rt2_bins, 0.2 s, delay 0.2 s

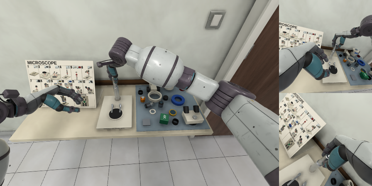R 819 116 929, 5 2 -100, 91 40 5, 14, tips 20 40 153, 34 74 155, 9 74 154. L 594 253 961, 11 -70 -70, -99 -15 0, 32, tips 21 -32 153, 33 -84 155, 9 -84 154. Base. Head -3 43. Camera 231 -4 1352, 73 -4 -68, -5 -100 0

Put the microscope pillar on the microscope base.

0 127 128 128 128 129 53 254 128 128 128 128 128 128 128 128 128 128 128 128 128 128 128 186 128 128 128 128 128 128 128 128 128 128 128 128 128 128
